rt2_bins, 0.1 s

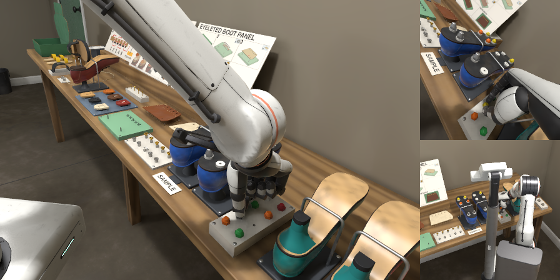R 518 240 42, -1 -1 -100, 37 93 -1, 0, tips 21 51 176, 23 81 177, 9 62 102, -14 58 91, -30 56 82. Base. Camera 458 -233 458, -4 88 -48, 100 8 6

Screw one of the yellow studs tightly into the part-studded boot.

0 128 128 129 128 128 128 254 128 128 128 128 128 128 128 129 127 128 128 127 128 128 128 128 128 128
